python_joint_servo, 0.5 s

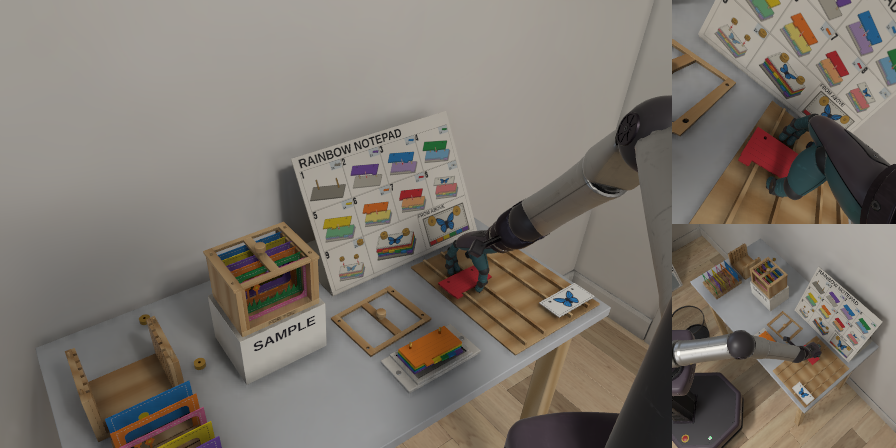R joints 1 71 14 72 51 13 -89, 680 153 24, 0 0 -100, 76 65 0, 60, tips 15 9 124, 24 84 126, 6 84 125, -10 40 66, -21 39 59. Torso joints 734. Base. Camera -268 314 811, 81 10 -57, 12 -99 -1
arm.servo_j([0.022, 1.243, 0.239, 1.251, 0.896, 0.228, -1.548])
arm.gripper.move(0.060)
arm.move_thumb(0.015, 0.009, 0.124)
arm.move_index(0.024, 0.084, 0.126)
arm.move_middle(0.006, 0.084, 0.125)
arm.move_ring(-0.010, 0.040, 0.066)
arm.move_little(-0.021, 0.039, 0.059)
torso.move(0.734)
base.move(0.000, 0.000, 0.000)

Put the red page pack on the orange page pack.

arm.gripper.move(0.045)
arm.move_thumb(0.015, 0.017, 0.124)
arm.move_index(0.024, 0.076, 0.125)
arm.move_middle(0.006, 0.077, 0.125)
